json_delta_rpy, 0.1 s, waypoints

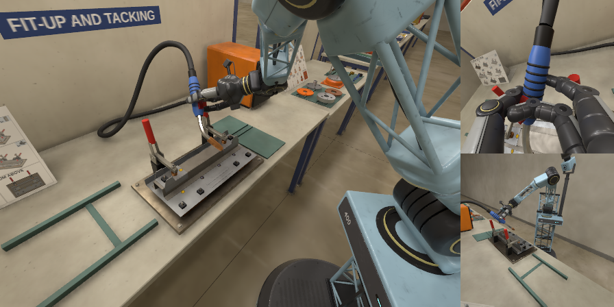R 638 -419 1080, 88 -16 -44, -38 -79 -47, 0, tips 0 -36 182, 30 21 178, 0 -29 124, -30 15 176. Base. Camera 472 284 1433, 4 -77 -64, -99 -10 5

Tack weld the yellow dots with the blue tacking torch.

{"arm": {"position": {"x": -55.7, "y": -45.8, "z": 0.0}, "rotation": {"roll": 3.7, "pitch": 3.8, "yaw": 16.1}, "thumb": {"thumb_x": 0.0, "thumb_y": 16.1, "thumb_z": -3.1}, "index": {"index_x": 0.0, "index_y": -12.6, "index_z": -3.9}, "middle": {"middle_x": 0.0, "middle_y": -0.4, "middle_z": -0.5}, "ring": {"ring_x": 0.0, "ring_y": -8.7, "ring_z": -2.6}}}
